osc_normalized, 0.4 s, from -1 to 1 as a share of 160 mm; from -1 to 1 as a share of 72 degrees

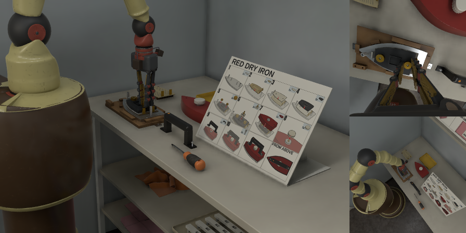R 444 -50 71, 0 0 -100, 15 -99 1, 23. Base. Camera -667 -1412 701, 63 68 -37, 74 -68 1

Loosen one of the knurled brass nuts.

[0.000, 0.000, 0.000, 0.000, -0.001, 0.155, 0.80, 0.000, 0.000, 0.000]
